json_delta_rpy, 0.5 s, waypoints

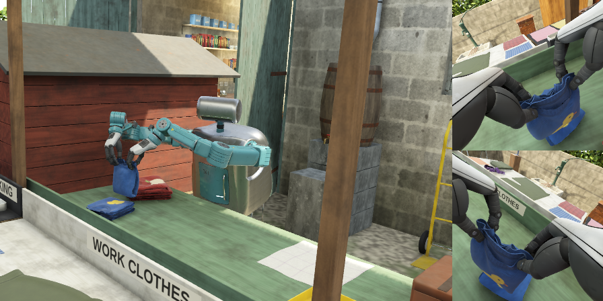R 610 -178 215, -10 35 -93, 96 27 0, 4, tips 14 38 124, 17 57 125, 4 56 124. L 594 -89 214, 1 -37 -93, -100 -2 0, 4, tips 14 -39 123, 20 -58 124, 4 -58 124. Base. Camera 1822 1481 718, -75 -63 -20, -66 75 6

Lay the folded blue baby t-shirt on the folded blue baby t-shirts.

{"right": {"position": {"x": -0.4, "y": -27.2, "z": -5.5}, "rotation": {"roll": -0.5, "pitch": 1.8, "yaw": 3.0}, "grip": 0.00, "thumb": {"thumb_x": 3.6, "thumb_y": 25.2, "thumb_z": -11.2}, "index": {"index_x": 2.0, "index_y": -17.3, "index_z": -7.4}, "middle": {"middle_x": 0.7, "middle_y": -6.3, "middle_z": -3.0}}, "left": {"position": {"x": -3.0, "y": -26.8, "z": -5.1}, "rotation": {"roll": -0.6, "pitch": 1.8, "yaw": 3.1}, "grip": 0.00, "thumb": {"thumb_x": 4.0, "thumb_y": -22.7, "thumb_z": -10.3}, "index": {"index_x": 0.3, "index_y": 15.6, "index_z": -6.4}, "middle": {"middle_x": -0.3, "middle_y": 5.4, "middle_z": -2.3}}, "base": {"forward": -0.2, "left": 0.2, "turn_left": 0.0}}
